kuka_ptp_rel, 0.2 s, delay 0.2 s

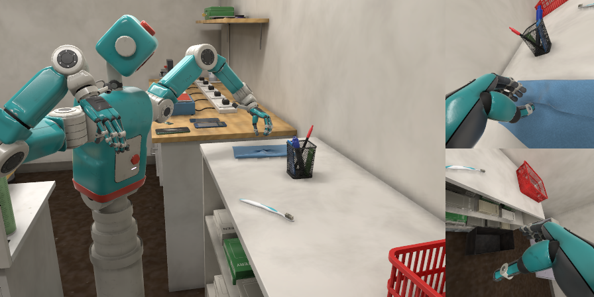R joints 99 71 -35 128 -88 112 -128, 289 -211 194, 0 0 -100, 100 0 0, 63, tips 10 -8 81, 14 69 82, 3 70 83, -8 70 80, -19 69 68. L joints -4 136 -61 91 57 55 78, 282 413 64, 19 -29 -94, -98 -4 -19, 18, tips 10 -17 82, 14 -45 82, 3 -45 83, -9 -45 81, -19 -46 72. Torso joints 205. Camera 847 -656 409, -53 79 -32, 83 56 0

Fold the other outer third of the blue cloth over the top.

R: PTP_REL {A1 -0.07, A2 0.06, A3 0.00, A4 0.05, A5 -0.01, A6 -0.07, A7 0.00}
L: PTP_REL {A1 5.73, A2 1.22, A3 0.37, A4 5.35, A5 -2.41, A6 -11.89, A7 10.38}
L: GRIP(17.6)
